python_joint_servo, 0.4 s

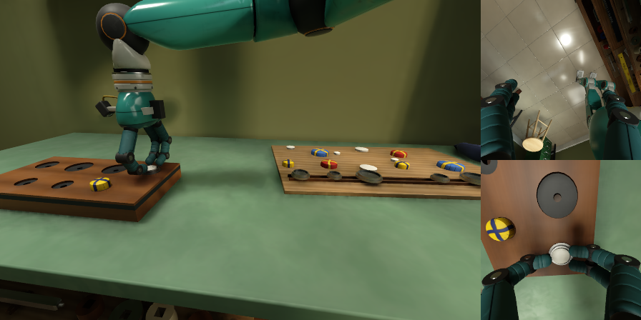R joints 100 53 -77 85 88 -82 103, 563 -153 41, 0 -1 -100, 66 -75 1, 22, tips 0 -21 129, 12 19 130, -12 18 131. L joints -43 96 101 119 -61 115 -48, 272 425 312, -1 1 -100, 12 -99 -1, 126, tips 0 75 145, 12 -74 147, -12 -74 147. Torso joints 411. Base. Head -40 21. Camera 171 -60 199, 72 -60 -36, -64 -77 0
right.servo_j([1.743, 0.917, -1.341, 1.491, 1.542, -1.436, 1.806])
right.gripper.move(0.022)
right.move_thumb(0.000, -0.021, 0.129)
right.move_index(0.012, 0.019, 0.130)
right.move_middle(-0.012, 0.018, 0.131)
left.servo_j([-0.747, 1.672, 1.759, 2.075, -1.057, 2.011, -0.836])
left.gripper.move(0.126)
left.move_thumb(0.000, 0.075, 0.145)
left.move_index(0.012, -0.074, 0.147)
left.move_middle(-0.012, -0.074, 0.147)
torso.move(0.411)
base.move(0.000, 0.000, 0.000)
head.move(-0.698, 0.368)

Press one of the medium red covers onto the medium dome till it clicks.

right.servo_j([1.780, 0.960, -1.355, 1.528, 1.578, -1.445, 1.808])
right.gripper.move(0.023)
right.move_thumb(0.000, -0.022, 0.129)
right.move_index(0.012, 0.020, 0.131)
right.move_middle(-0.012, 0.019, 0.131)
left.servo_j([-0.744, 1.673, 1.766, 2.074, -1.054, 2.016, -0.833])
torso.move(0.409)
